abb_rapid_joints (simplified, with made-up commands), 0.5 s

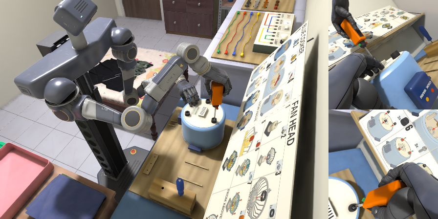R joints -9 92 -56 57 50 -87 25, 588 116 355, 5 -5 -100, 86 50 2, 36, tips 15 19 124, 22 70 125, 4 70 125, -12 70 121, -27 66 109. L joints 77 -3 -37 108 80 -87 -75, 430 196 148, 52 -51 -69, -49 49 -72, 84, tips 15 3 124, 21 -96 125, 4 -96 125, -12 -97 122, -27 -96 107. Torso joints 590. Base. Camera 758 -603 1003, -37 60 -71, 90 42 -10
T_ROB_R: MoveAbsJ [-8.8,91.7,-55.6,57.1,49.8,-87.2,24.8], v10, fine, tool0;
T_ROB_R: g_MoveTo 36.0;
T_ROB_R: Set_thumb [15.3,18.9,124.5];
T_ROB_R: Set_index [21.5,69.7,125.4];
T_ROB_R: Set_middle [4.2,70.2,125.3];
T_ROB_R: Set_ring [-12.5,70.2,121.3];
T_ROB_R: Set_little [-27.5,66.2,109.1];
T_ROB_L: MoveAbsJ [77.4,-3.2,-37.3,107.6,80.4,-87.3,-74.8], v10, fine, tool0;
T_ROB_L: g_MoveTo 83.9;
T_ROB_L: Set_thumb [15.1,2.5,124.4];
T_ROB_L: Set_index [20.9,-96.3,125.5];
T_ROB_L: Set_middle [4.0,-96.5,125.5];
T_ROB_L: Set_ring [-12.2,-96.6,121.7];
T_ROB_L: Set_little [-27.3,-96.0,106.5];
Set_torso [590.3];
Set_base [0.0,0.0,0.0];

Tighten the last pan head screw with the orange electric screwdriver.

T_ROB_R: MoveAbsJ [-8.6,90.3,-55.9,57.5,49.1,-86.3,25.0], v20, fine, tool0;
T_ROB_R: g_MoveTo 21.1;
T_ROB_R: Set_thumb [16.2,54.0,113.5];
T_ROB_R: Set_index [20.6,52.5,120.6];
T_ROB_R: Set_middle [4.5,60.3,121.5];
T_ROB_R: Set_ring [-11.6,63.7,120.2];
T_ROB_R: Set_little [-27.4,66.1,109.1];
T_ROB_L: MoveAbsJ [77.1,-2.8,-37.7,107.1,79.3,-86.9,-74.5], v10, fine, tool0;
T_ROB_L: g_MoveTo 68.8;
T_ROB_L: Set_thumb [15.1,3.3,123.9];
T_ROB_L: Set_index [20.2,-88.1,126.8];
T_ROB_L: Set_middle [4.0,-90.2,126.1];
T_ROB_L: Set_ring [-12.1,-96.6,121.7];
T_ROB_L: Set_little [-28.3,-97.6,105.7];
Set_base [-0.1,-0.1,0.0];
